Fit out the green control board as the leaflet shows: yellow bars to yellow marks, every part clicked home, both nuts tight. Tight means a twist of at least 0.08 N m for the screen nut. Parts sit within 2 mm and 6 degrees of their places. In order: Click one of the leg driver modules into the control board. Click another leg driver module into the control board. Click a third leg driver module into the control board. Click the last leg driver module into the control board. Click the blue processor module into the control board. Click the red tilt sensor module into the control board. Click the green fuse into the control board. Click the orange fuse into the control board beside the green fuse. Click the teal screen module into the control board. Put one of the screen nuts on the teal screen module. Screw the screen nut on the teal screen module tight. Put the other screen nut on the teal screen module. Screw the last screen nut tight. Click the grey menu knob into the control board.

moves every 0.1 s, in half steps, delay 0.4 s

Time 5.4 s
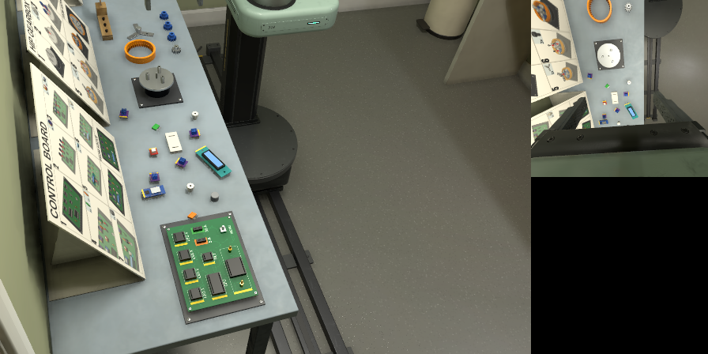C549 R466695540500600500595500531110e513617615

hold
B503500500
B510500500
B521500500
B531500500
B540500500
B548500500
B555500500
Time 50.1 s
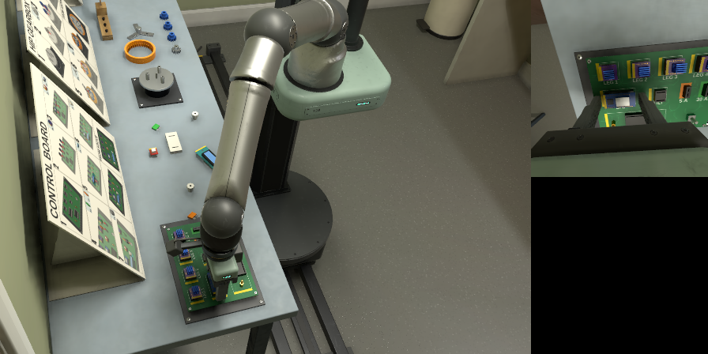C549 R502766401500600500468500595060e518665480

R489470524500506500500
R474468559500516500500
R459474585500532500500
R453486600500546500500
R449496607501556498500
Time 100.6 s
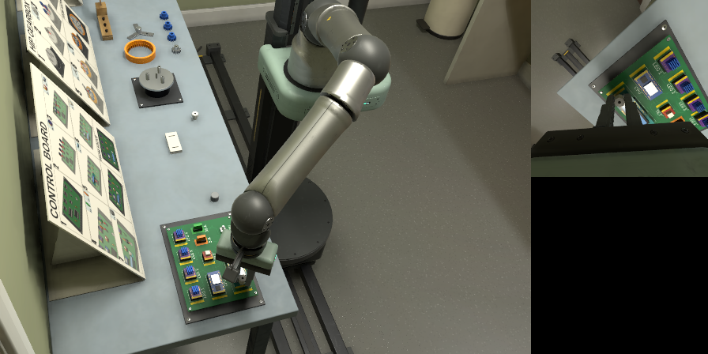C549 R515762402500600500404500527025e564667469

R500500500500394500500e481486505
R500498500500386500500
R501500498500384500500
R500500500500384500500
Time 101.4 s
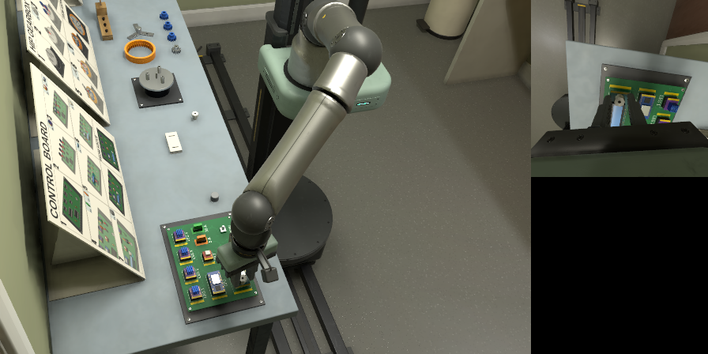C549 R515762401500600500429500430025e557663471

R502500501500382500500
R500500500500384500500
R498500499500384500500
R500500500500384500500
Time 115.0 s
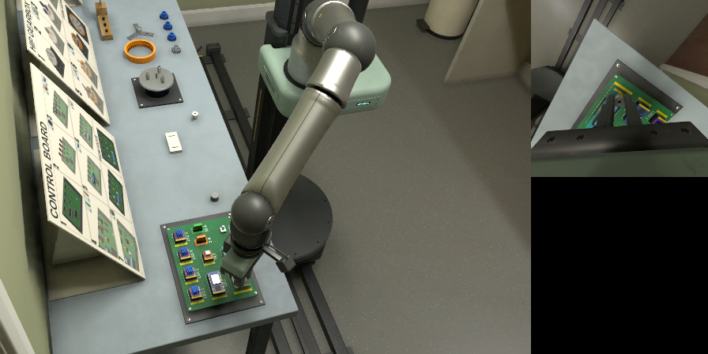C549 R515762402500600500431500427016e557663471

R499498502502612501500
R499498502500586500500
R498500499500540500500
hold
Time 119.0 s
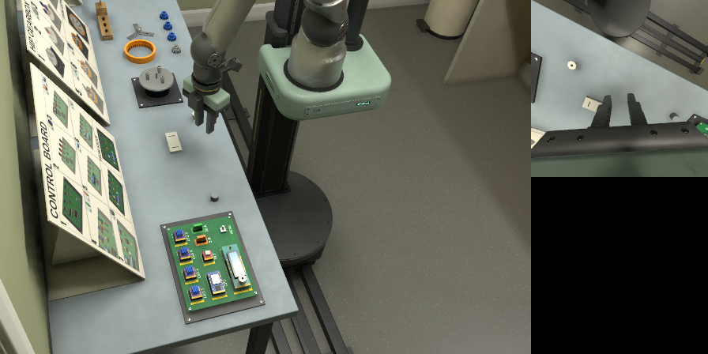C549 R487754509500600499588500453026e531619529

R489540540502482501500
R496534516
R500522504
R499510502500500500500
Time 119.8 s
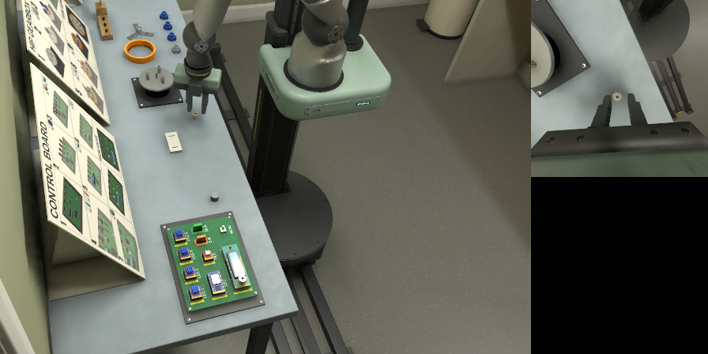C549 R482764527500600500600500490026e517623536

R496516500500494500500
R496520500500496500500
R497518501
R500510500
R500506500
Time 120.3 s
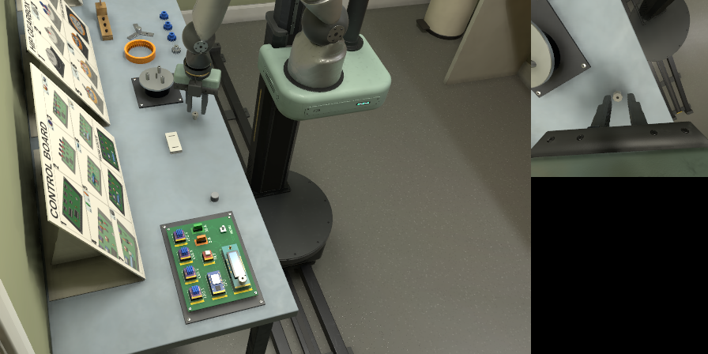C549 R482765527500600500600500492026e515624536

hold
hold
hold
R500500500500500500474
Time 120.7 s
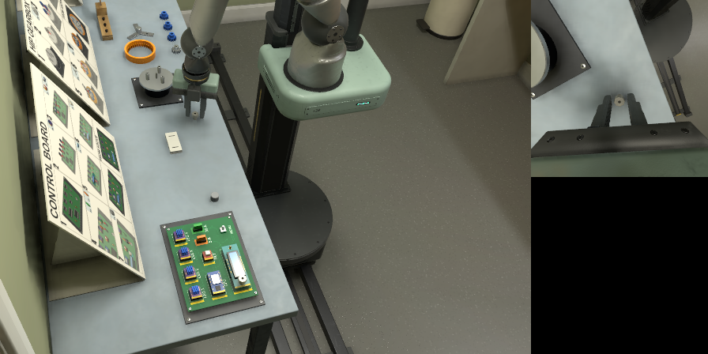C549 R481768527500600500600500493026e512625535

hold
hold
hold
R500496500
R501486498
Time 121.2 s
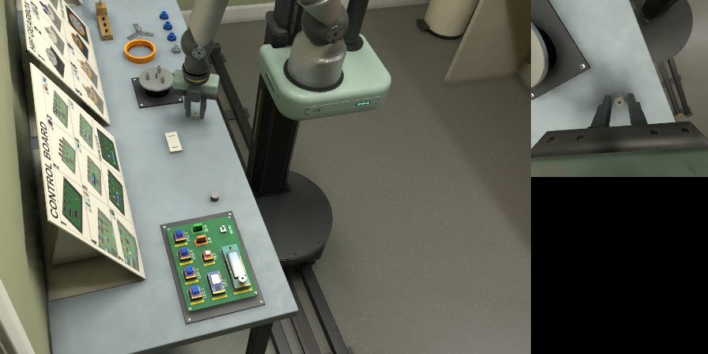C549 R481769527500600500600500493016e512625535

R502472492500496500500
R508456470500480500500
R513446448500462500500
R520458428500444500500
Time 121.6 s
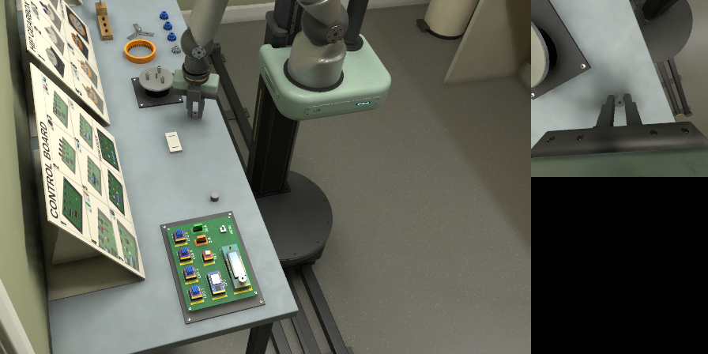C549 R481767527500600500600500493016e513625535

R522476416500428500500
R522490412500422500500
R522496412500420500500
R521500413498420499500
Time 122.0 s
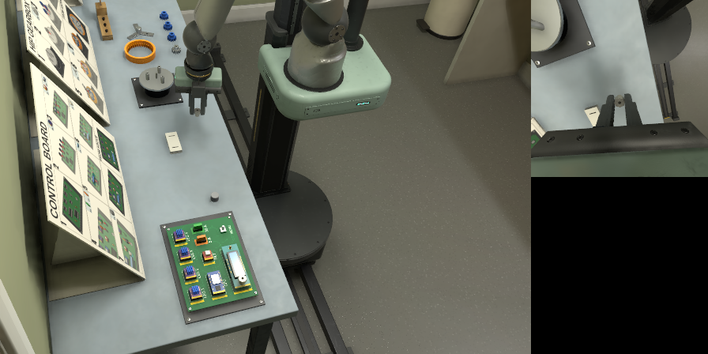C549 R484758517500600500598500521016e524620535

R521500413498422499500
R523500414500422500500
R524500413500422500500
R523500414498422499500
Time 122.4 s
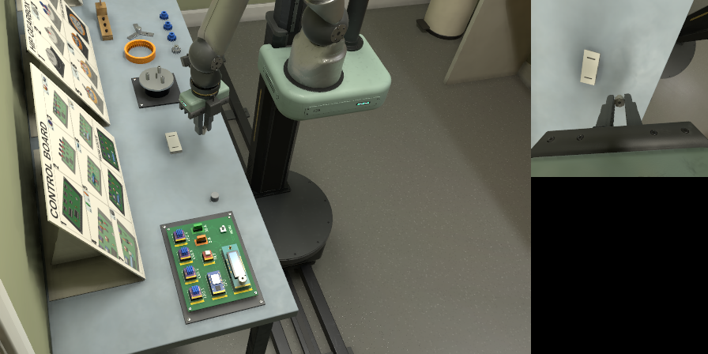C549 R489756497500600500568500573016e524621530

R522500412498420499500
R522500412500420500500
R523502414500422500500
R523502414498422499500
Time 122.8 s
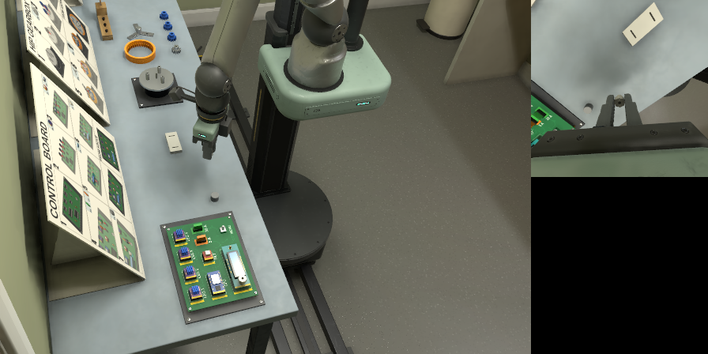C549 R494756475500600500505500600016e521625524

R521500413498422499500
R522500412498422499500
R524500413498420499500
R523500410499422502500
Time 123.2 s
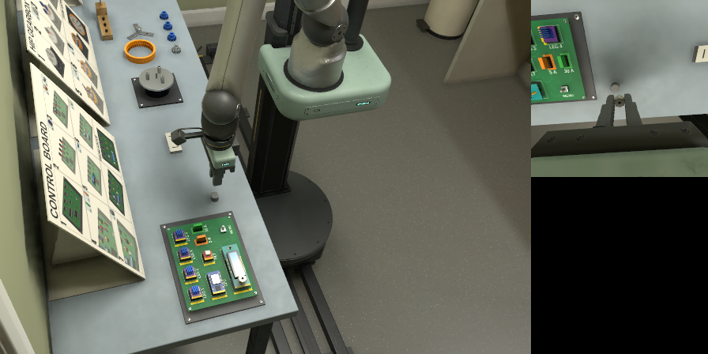C549 R499756456500600500447500585016e516631516

R523500410499428502500
R523504419498448499500
R518508432498470499500
R512514454500486500500e488536473
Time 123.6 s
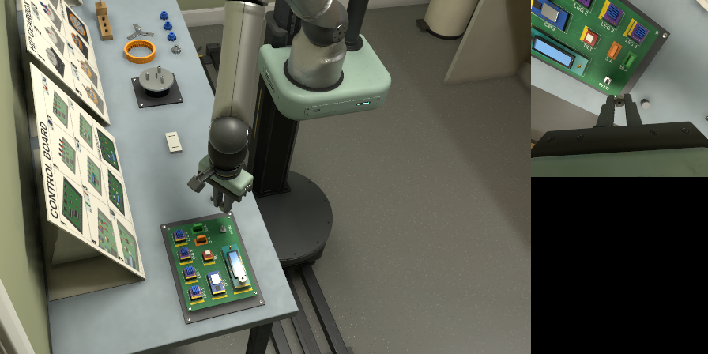C549 R504756438500600500411500546016e511639507

R507516476500496500500e484528484
R500510491e491514495
hold
hold
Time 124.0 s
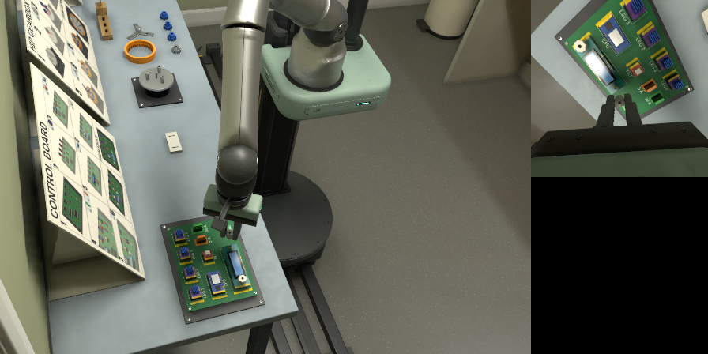C549 R508758423500600501402500519016e508649498

hold
R500504500
R500508500
R500510500
R500510500
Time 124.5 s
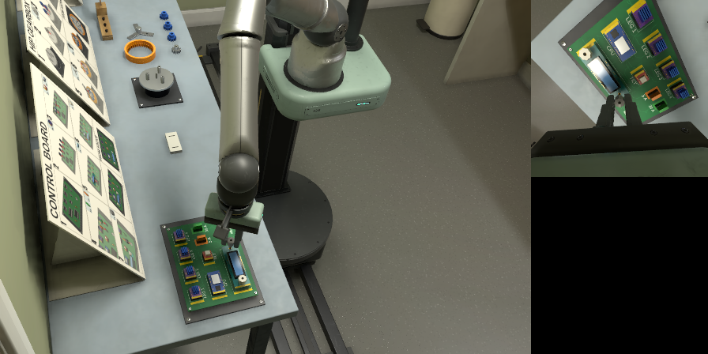C549 R508759422500600500402500519016e507651498

R500510500
R500508500500506500500
R499504502500546500500
R499504502500590500500
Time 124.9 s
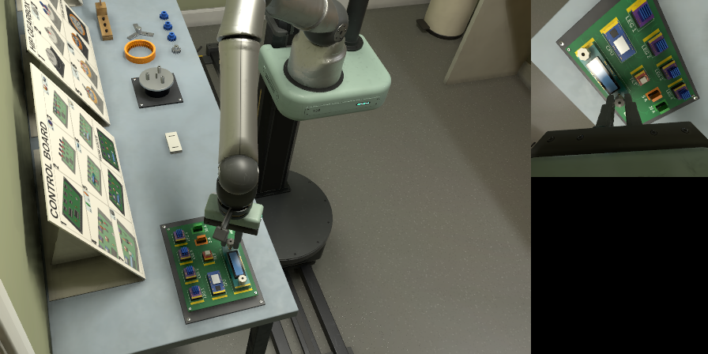C549 R508761422500600500402500519016e507652497

R499504502502610501500
R499504502502614501500
R499504502502612501500
R499504502502612501500
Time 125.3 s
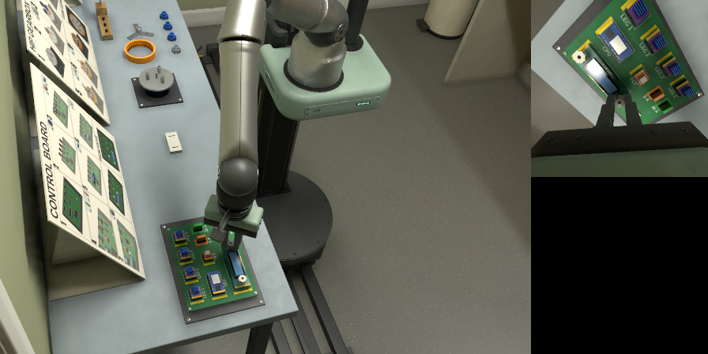C549 R508762422501600500409501542016e510650496

R499504502502614501500
R499504502502614501500
R499504502502614501500
R499504502502612501500
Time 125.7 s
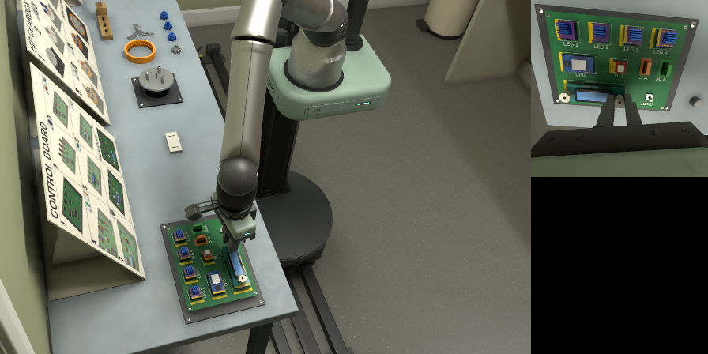C549 R508762422500600500473500596016e518647493

R500502500500612500500
R500502500500614500500
R500502500502614501500
R500502500500612500500
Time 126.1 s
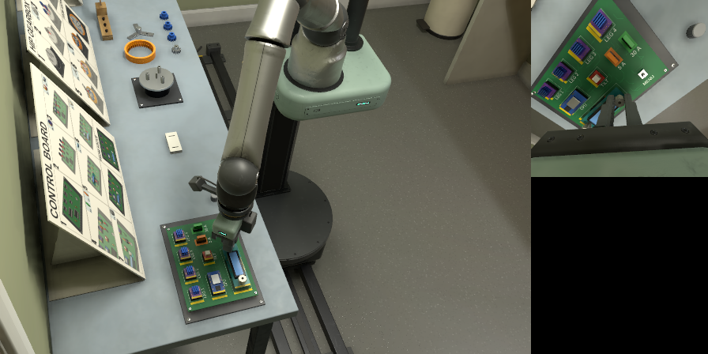C549 R508762422500600500555500583016e526645490

R500502500500612500500
R500502500500612500500
R500502500500610500500
R500502500500612500500
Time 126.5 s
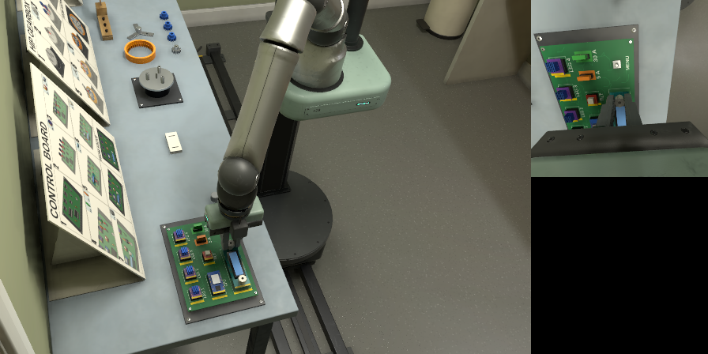C549 R508762423500600500599500512016e535645487

R498502499500612500500
R498502499500610500500
R498502499500612500500
R498502499500612500500
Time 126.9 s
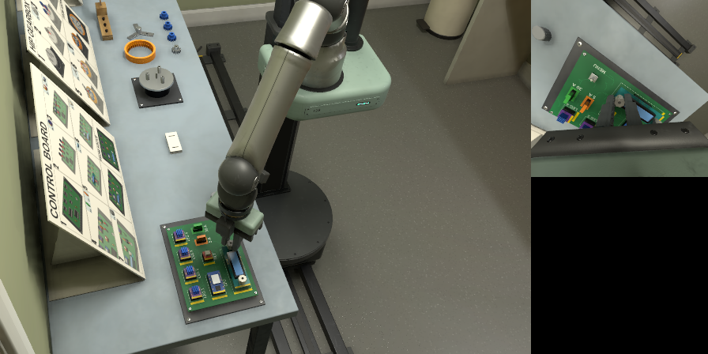C549 R508762423500600500574500432016e543646484

R498502499502612501500
R498502499502612501500
R498502499500612500500
R497502501500610500500
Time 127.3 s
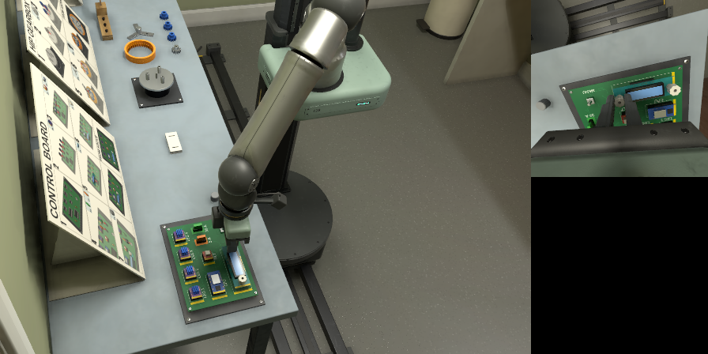C549 R508762422500600500497500400016e551648481

R497502501500610500500
R497502501502612501500
R497502501502612501500
R497502501502604501500
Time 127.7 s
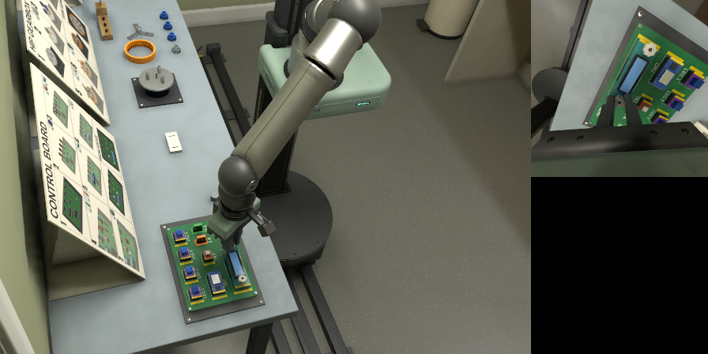C549 R508762422501600500422500437016e558652477

R497502501502564501500
R497502501501522503500
hold
hold
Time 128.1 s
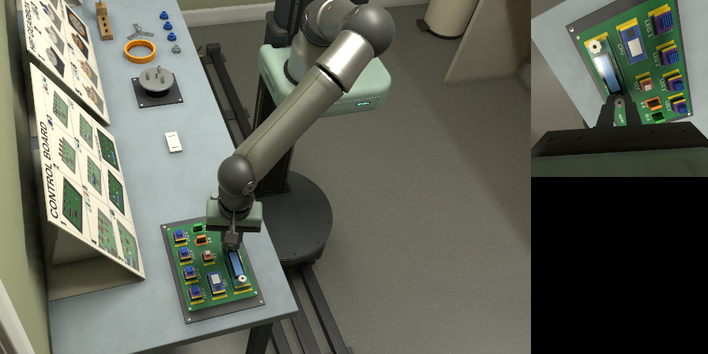C549 R508762422501600500402501517016e565657475

R499502502500498500514
R499502502500498500509
hold
R501500498
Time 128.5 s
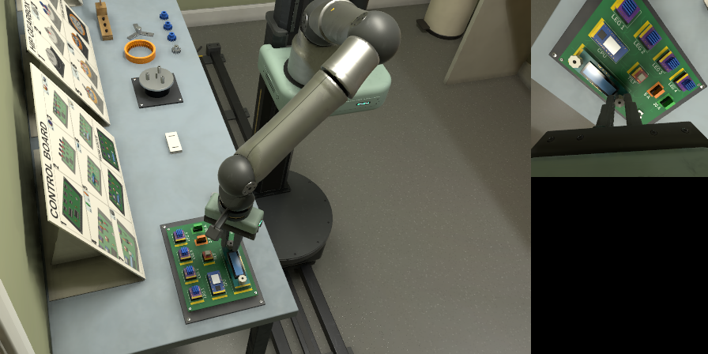C549 R508762422500600500407500536016e566658474

R500500500500492500500
R500500500500450500500
R499500502500406500500
R499500502500386500500
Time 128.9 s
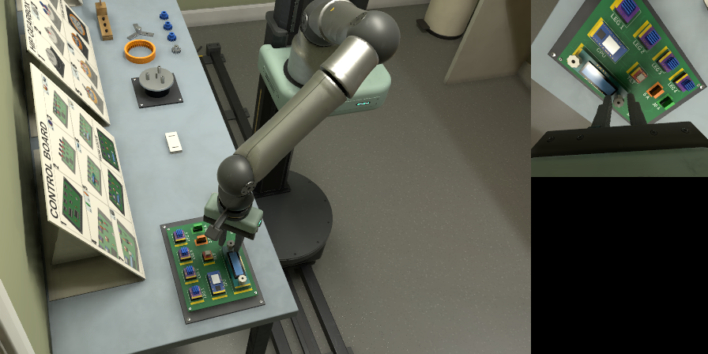C549 R508762422500600500406500535025e566658474

R502500501500384500500
R501500498500384500500
R500500500500384500500
R500500500500384500500
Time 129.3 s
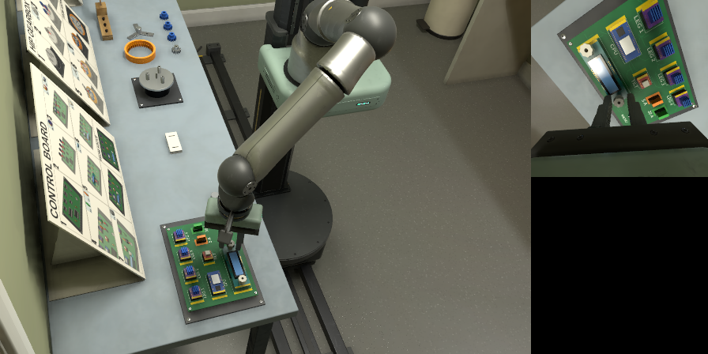C549 R508762422500600500401500488025e561654476

R500500500500384500500
R500498500501384498500
R500498500501384498500
R500500500500384500500
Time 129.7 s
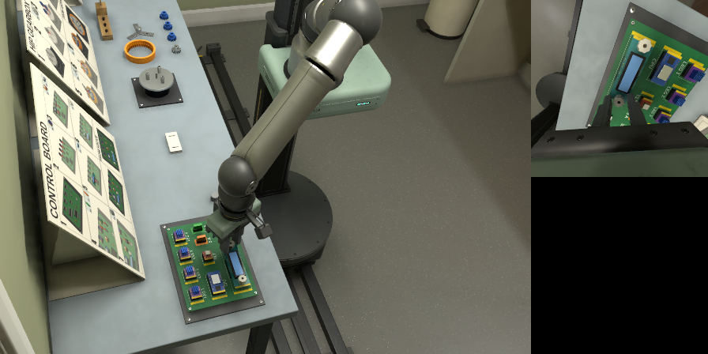C549 R508762422500600500448500415025e553650479

R500500500500382500500
R500500500500384500500
R500500500500384500500
R500500500501384498500
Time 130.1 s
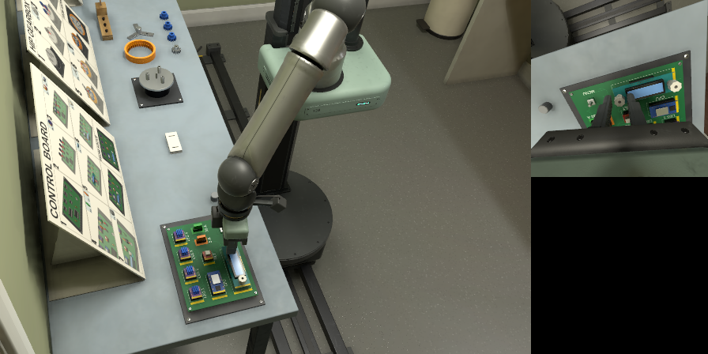C549 R508762422500600500534500406025e545647483

R500500500501384498500
R500500500500384500500
R500500500498384499500
R500500500500384500500
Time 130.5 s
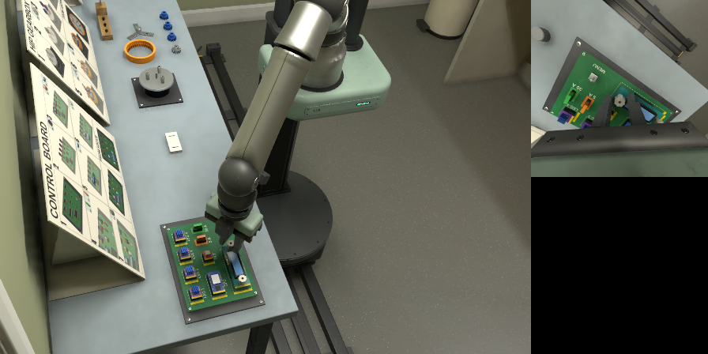C549 R508762422500600500595500468025e536646486

R499500502500384500500
R502500501500384500500
R500500500500384500500
R500500500500384500500
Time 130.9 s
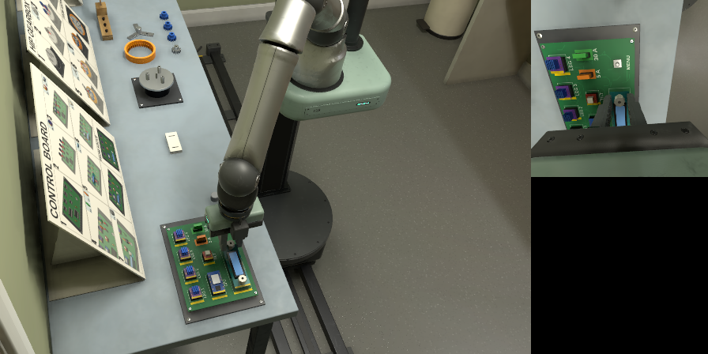C549 R508762422500600500577500564025e528646489

R500500500500386500500
R500502500501384498500
R500502500501384498500
R498500499498384499500
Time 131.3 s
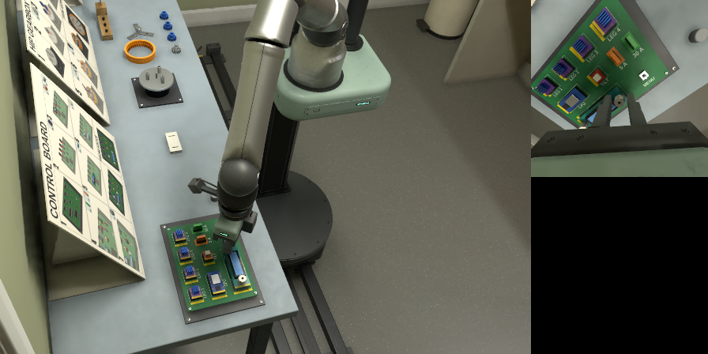C549 R508762422500600500509500600025e520647492

R500500500498392499500
R500500500500434500500
R500500500500478500500
hold
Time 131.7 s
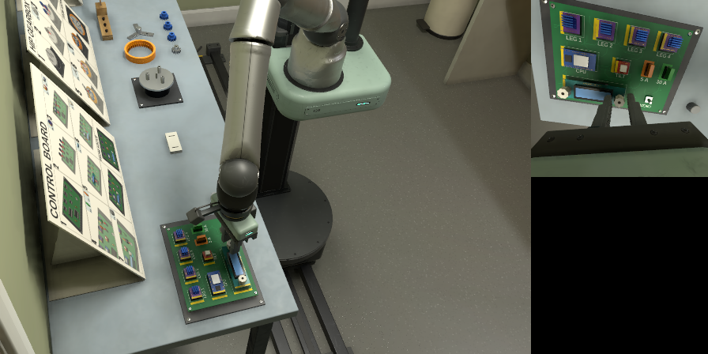C549 R508762422500600500428500570025e511650495

hold
R500500500500502500486
hold
hold
